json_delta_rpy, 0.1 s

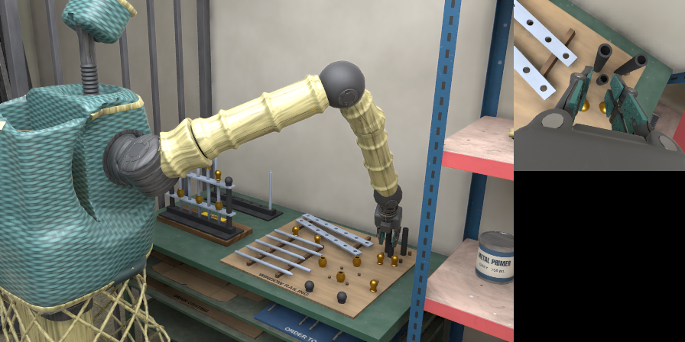R 814 -509 92, 47 18 -86, 35 -94 -1, 32. Base. Camera -709 -1331 915, 69 65 -33, 69 -73 0

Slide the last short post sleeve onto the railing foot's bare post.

{"arm": {"position": {"x": 1.0, "y": -1.2, "z": 0.3}}}
